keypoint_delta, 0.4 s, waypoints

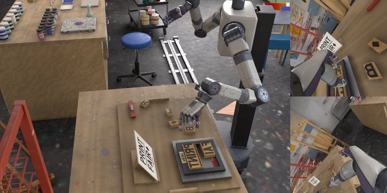R 160 732 1879, -26 14 -95, -89 35 29, 96, tips 15 -12 123, 21 106 124, 4 106 125, -13 107 122, -28 104 102. L 195 982 1108, 3 95 -32, 95 7 29, 48, tips 15 -4 124, 15 -90 125, 7 -44 74, -10 -41 66, -21 -39 59. Base. Camera 1092, -1 58 81, 100 2 0

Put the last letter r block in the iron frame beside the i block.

R500500500 L413499613478510540501503513t499500500i500500500m500500500r500500500l500500500 B500500500
